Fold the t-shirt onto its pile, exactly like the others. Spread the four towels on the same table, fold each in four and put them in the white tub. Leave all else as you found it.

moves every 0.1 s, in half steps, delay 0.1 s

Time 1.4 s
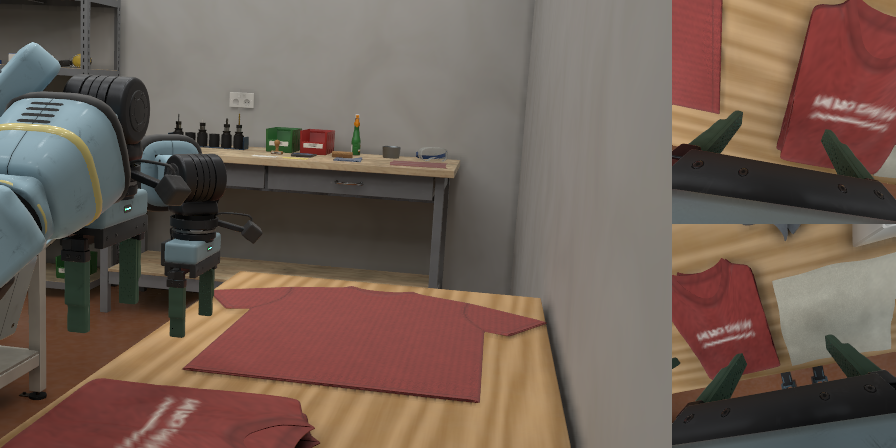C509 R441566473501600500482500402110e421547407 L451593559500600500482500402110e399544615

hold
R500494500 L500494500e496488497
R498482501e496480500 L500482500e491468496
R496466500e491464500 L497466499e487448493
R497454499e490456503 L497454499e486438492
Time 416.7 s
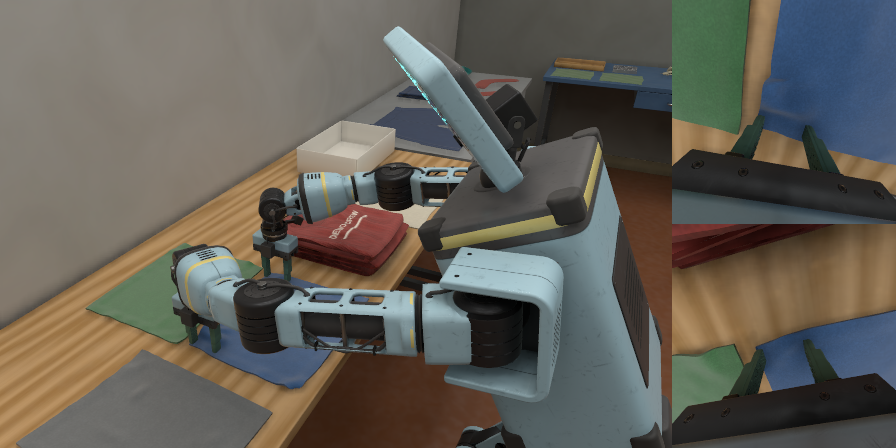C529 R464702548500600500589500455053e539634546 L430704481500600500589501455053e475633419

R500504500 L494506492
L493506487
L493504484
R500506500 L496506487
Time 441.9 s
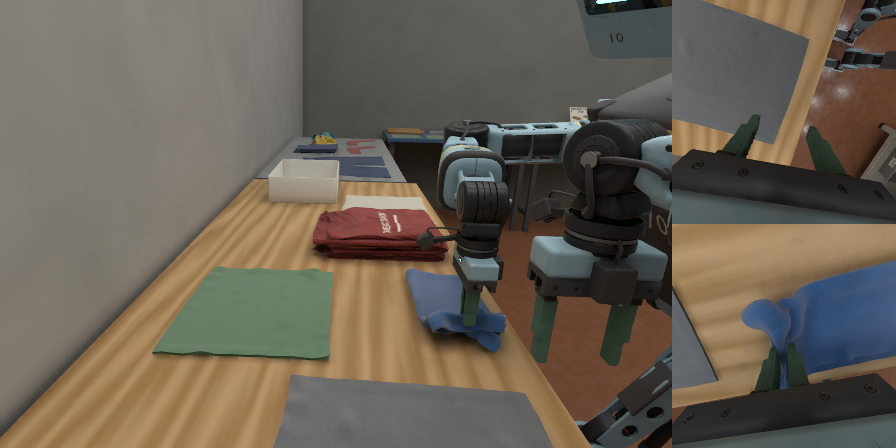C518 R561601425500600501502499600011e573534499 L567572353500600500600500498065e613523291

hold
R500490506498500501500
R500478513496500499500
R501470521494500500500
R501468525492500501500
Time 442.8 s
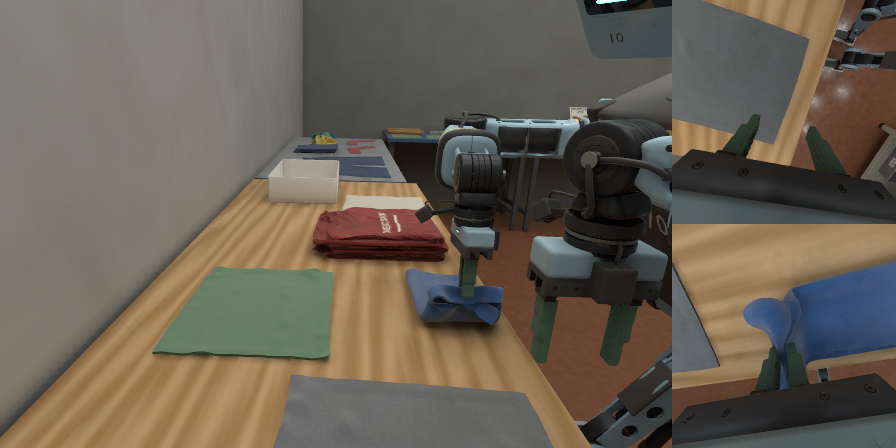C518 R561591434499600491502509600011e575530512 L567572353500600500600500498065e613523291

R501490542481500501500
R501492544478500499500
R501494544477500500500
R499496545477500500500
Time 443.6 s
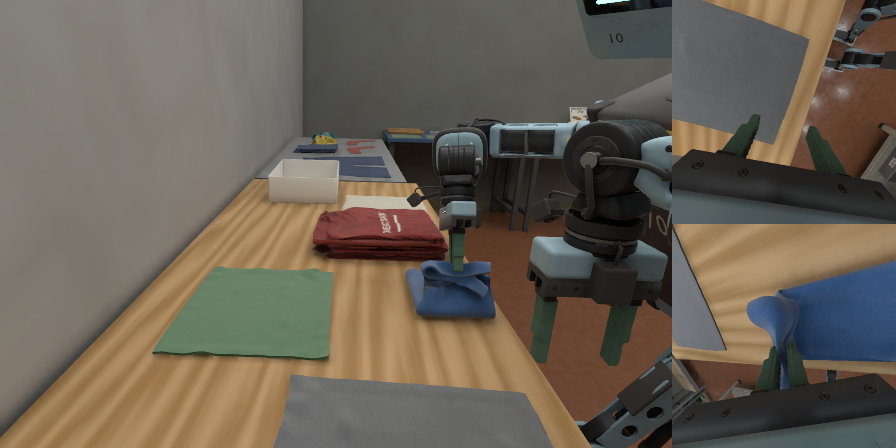C518 R562589453499591459502541591011e592535544 L567572353500600500600500498065e613524291

R501512542474500499500
R500514540475502501500
R500516540477502502500
R499518539481500501500
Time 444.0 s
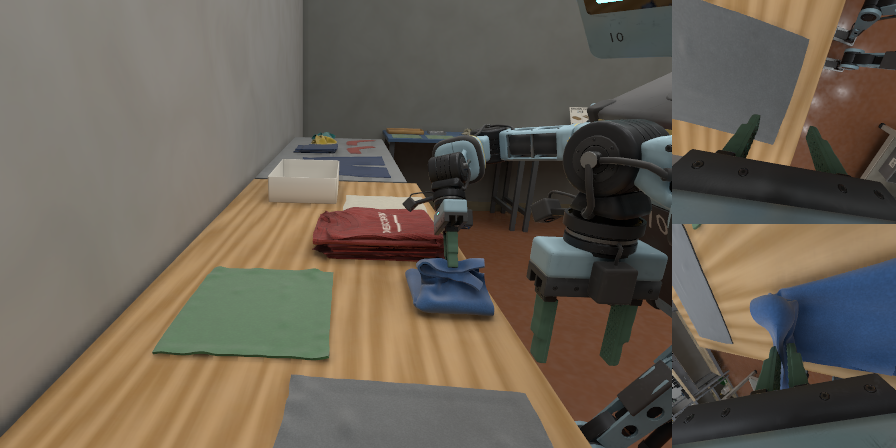C518 R562592462498582443502557582011e605540556 L567572353500600500600500498065e613523291

R500524536485500499500
R500528536485500499500
R501530532487500500500
R501528527489500500500
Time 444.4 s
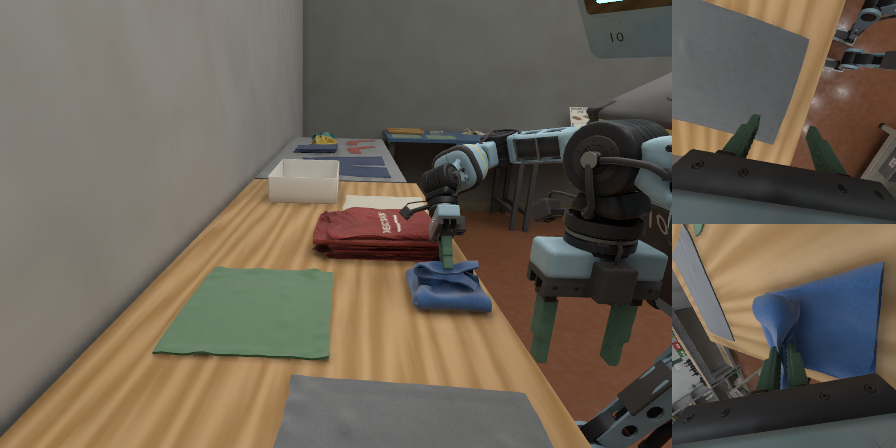C518 R562597471498575433502567575010e615543562 L567572353500600500600500498065e613523291

R501524519492500501500
R498518513494500500500
R500508506
R501502502
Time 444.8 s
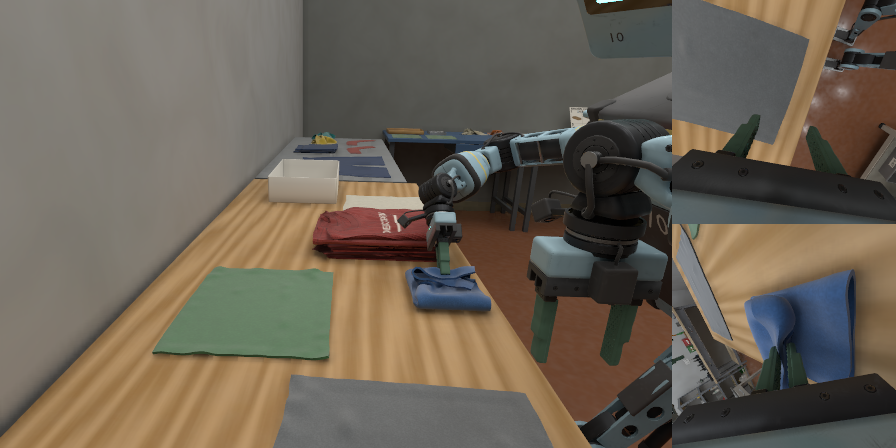C518 R562602474499571430502571571010e619546563 L567572353500600500600500498065e613523291

R500500500498500501500
hold
hold
R500494494500500500540
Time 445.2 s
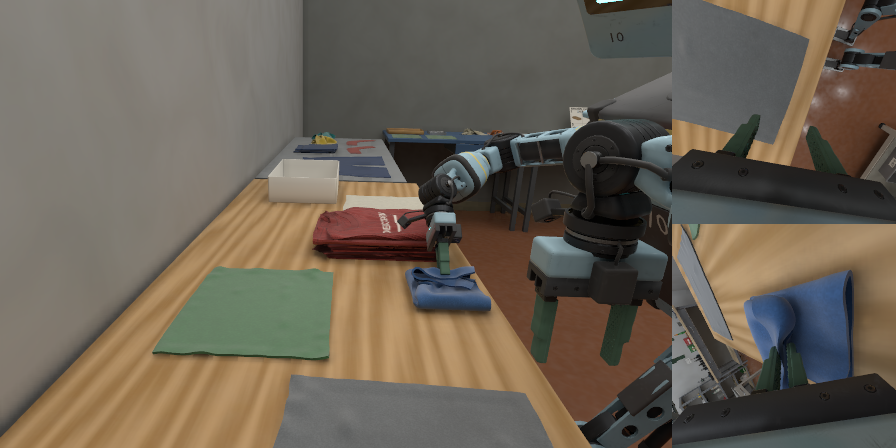C518 R562602475498570429501571570010e619546564 L567572353500600500600500498065e613523291

R502488487
R501486485
R500488487
R501490491
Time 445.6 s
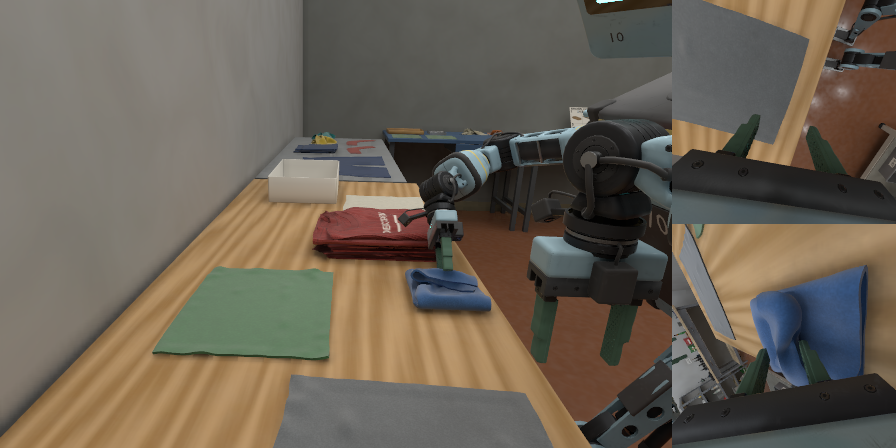C518 R562599472498571429501571571049e618546563 L567572353500600500600500498065e613523291

R500494494
hold
hold
hold
R499488503505506496505
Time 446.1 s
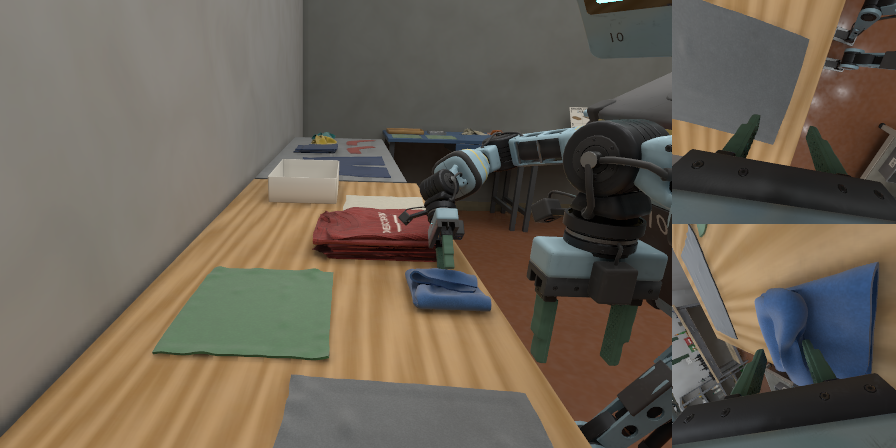C518 R562598471498571429501571571050e617545563 L567572353500600500600500498065e613523291

R499476504509512490500
R499470504512516485500
R501470504515520482500e487472498
R501474502517524481500
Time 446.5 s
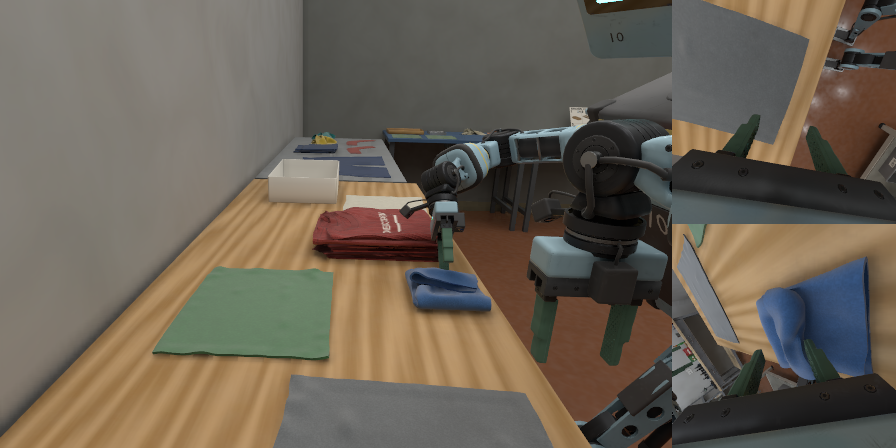C518 R562594472498575434512566574055e617543563 L567572353500600500600500498065e613523291

R500480500517526483500
R501486496517526483500
R500490489517528483500
R502492482518530485500
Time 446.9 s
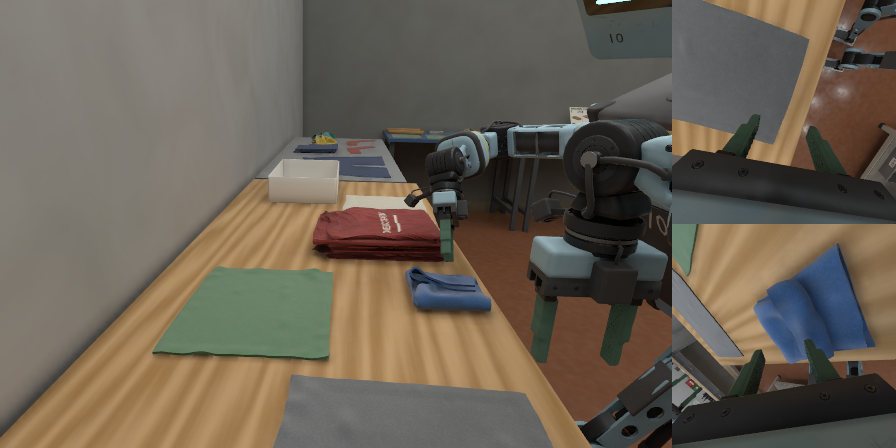C518 R562589472497583444535553577055e613538562 L567572353500600500600500498065e613524291

R503492478518530485500
R504494475518530485500
R504496475518530485500
R504496475518528485500
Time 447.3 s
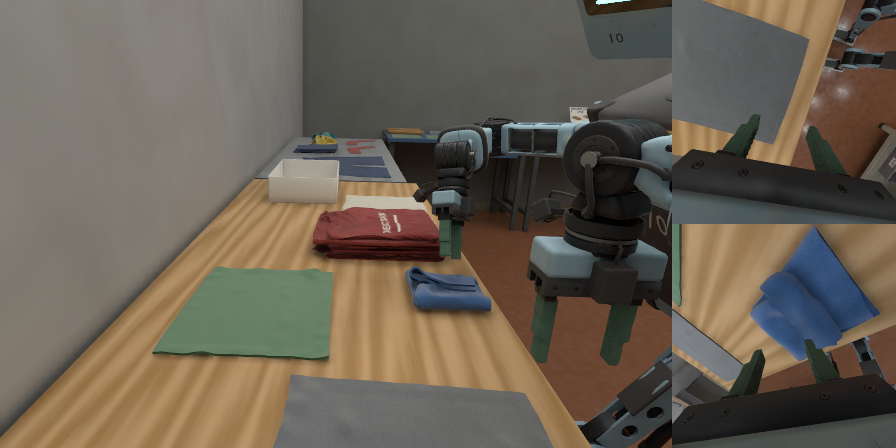C518 R563588467495590457558537573055e605535557 L567572353500600500600500498065e613524291

R504496475518528485500e457480463
R504498477518530485500
R503500480517532488500
R504504482516532490500
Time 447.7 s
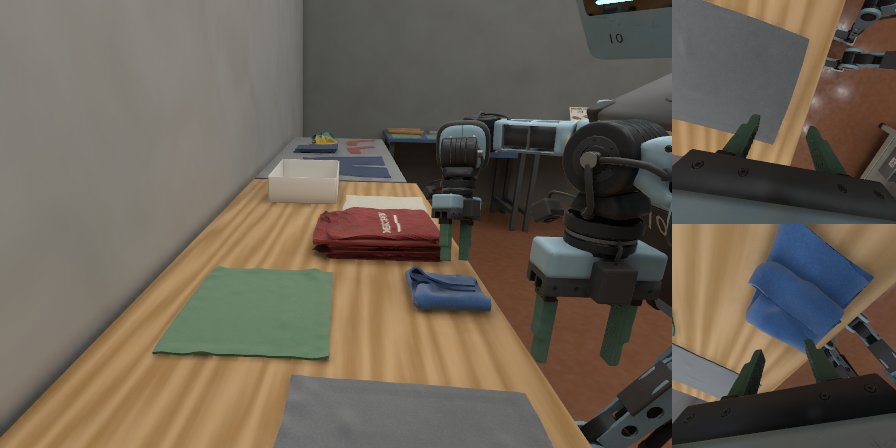C518 R564587462498596471576520561055e596532549 L567572353500600500600500498065e613524291

R502506482514534493500
R501510480515534495500
R501514480513534495500
R502516482513534495500
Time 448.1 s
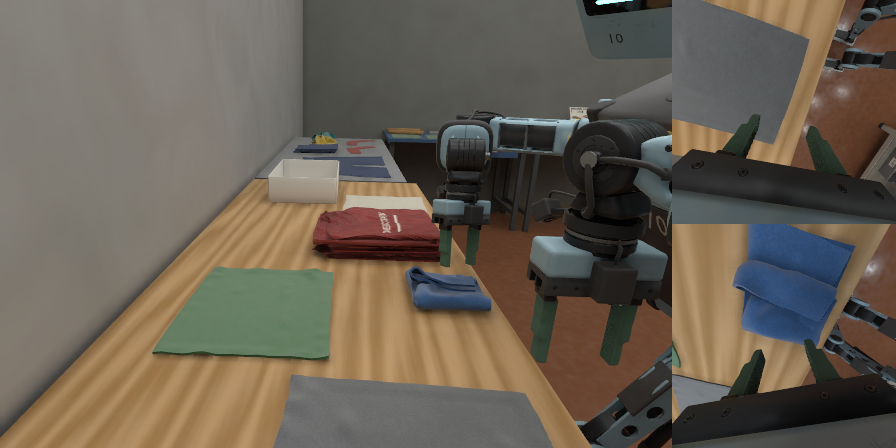C518 R564588458498598483591509541055e589530540 L567572353500600500600500498065e613524291

R503520486514534493500
R503524490513534495500e479498467
R502526495513534495500
R502530499509526497500
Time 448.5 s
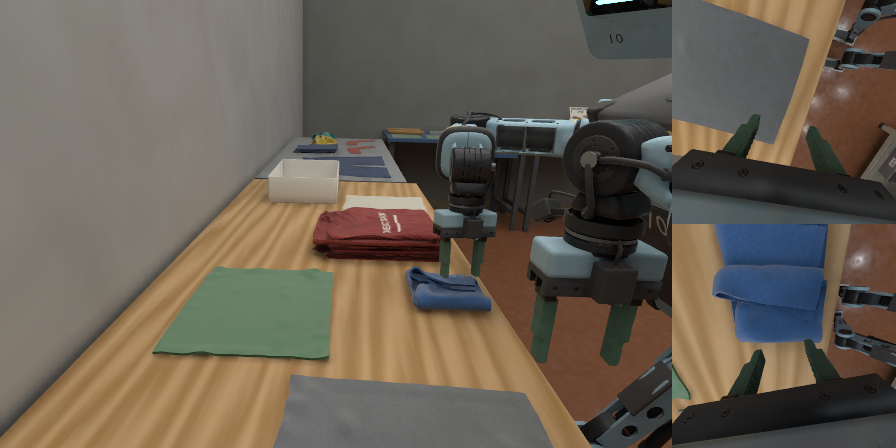C518 R565593455499600493599502516055e584530533 L567572353500600500600500498065e613524291

R501538502508520499500
R501536504504514501500
R501528502503508501500
R501516502502504499500
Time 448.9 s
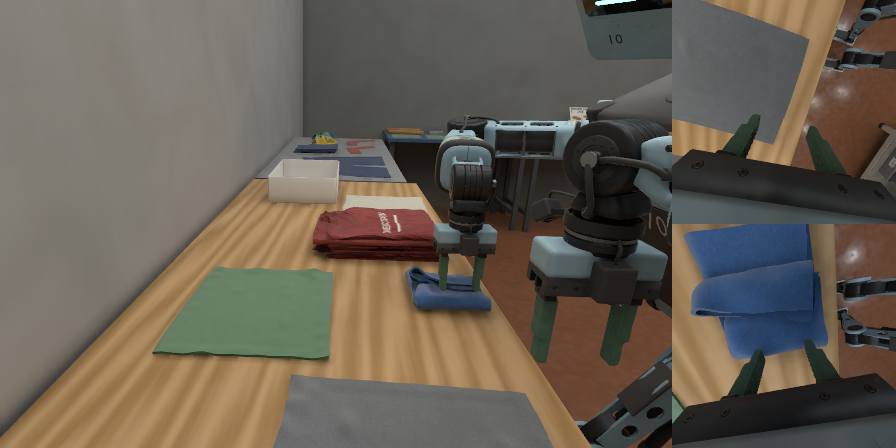C518 R565600455500600499600500500055e582533529 L567572353500600500600500498065e613524291

hold
hold
R501502508
R500504517
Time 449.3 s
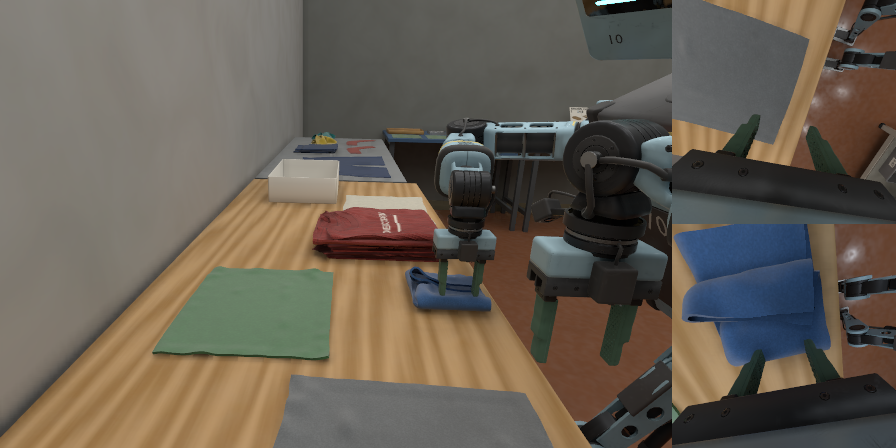C518 R565602455500600500600500498055e582534529 L567572353500600500600500498065e613524291

R499506526
R501506532
R502506535
R501506538
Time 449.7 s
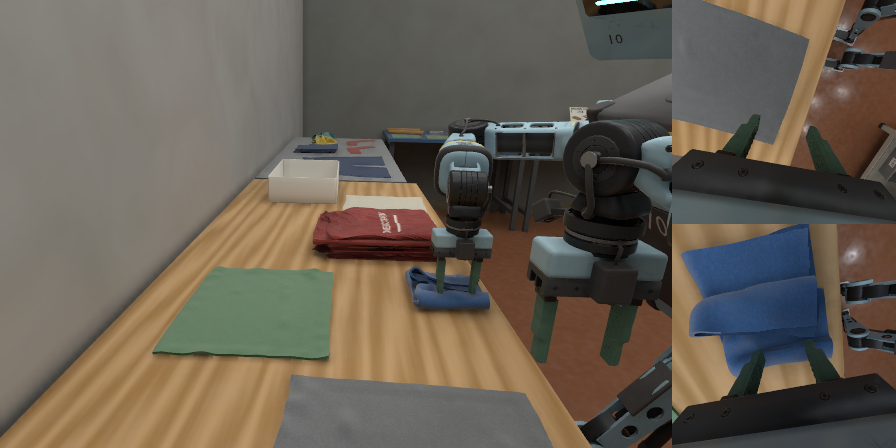C518 R565603460500600500600500498055e584535533 L567572353500600500600500498065e613524291

R499506539
R501504538
R502502540
R500502540e524492532
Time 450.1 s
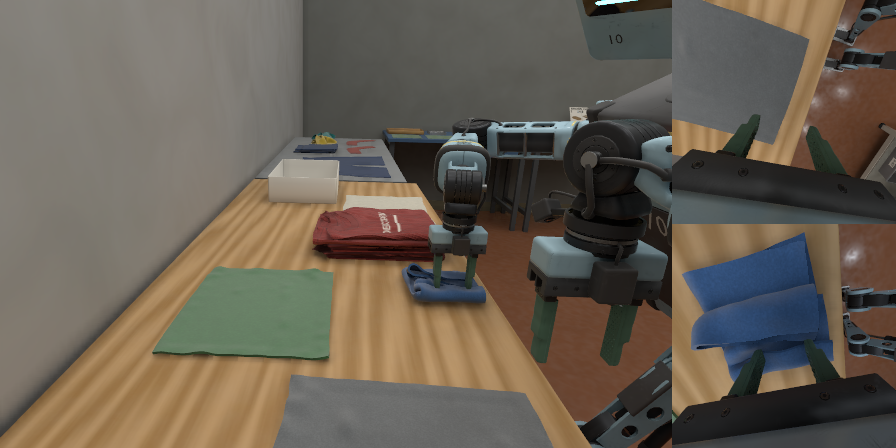C518 R565604469500600500600500498055e589535540 L567572353500600500600500498065e613524291

R500502540e523490528
R500502540
R502502540
R502500540
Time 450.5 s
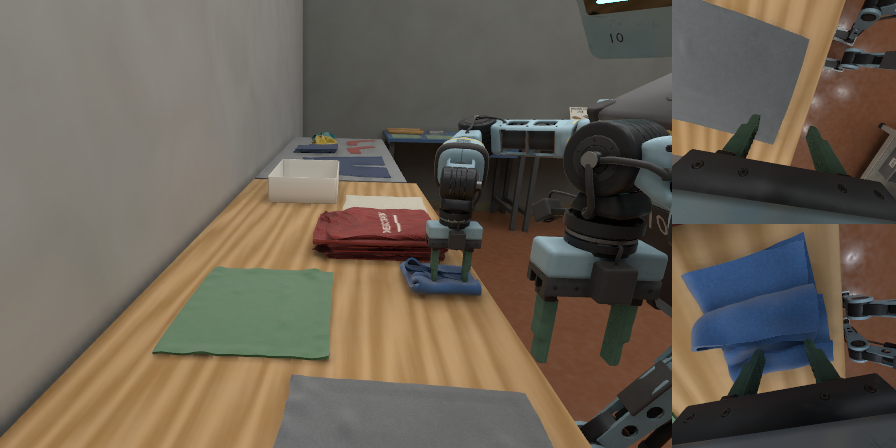C518 R565605477500600500600500498055e594534547 L567572353500600500600500498065e613523291

R500500540
R500500540
R500500540
R500500540
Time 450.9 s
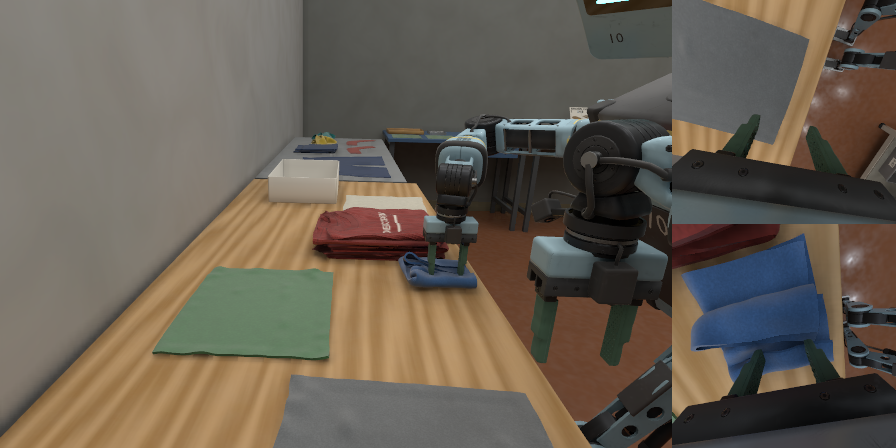C518 R566605486500600500600500498055e600533553 L567572353500600500600500498065e613523291

R501498538
R501494538
R500486530
R499476520
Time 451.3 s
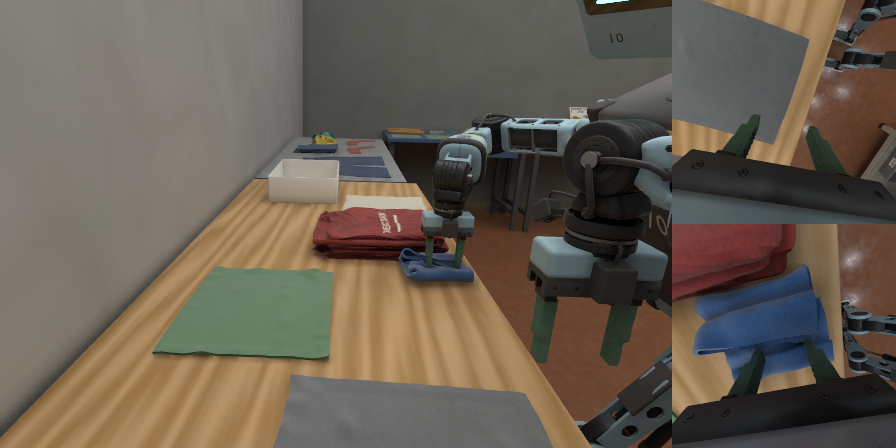C518 R566604495500600500600500498055e607533558 L567572353500600500600500498065e613523291

R499470509
R501466502e506482506
R500464500e503480503
R500466500500500500500e503482503
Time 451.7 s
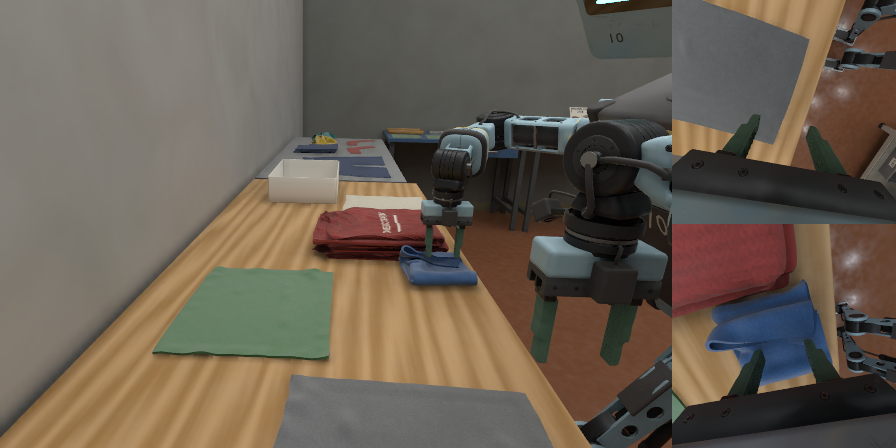C518 R566598498500600500600500498055e609530560 L567572353500600500600500498065e613523291

R500472500
R500480500
R500488500
hold
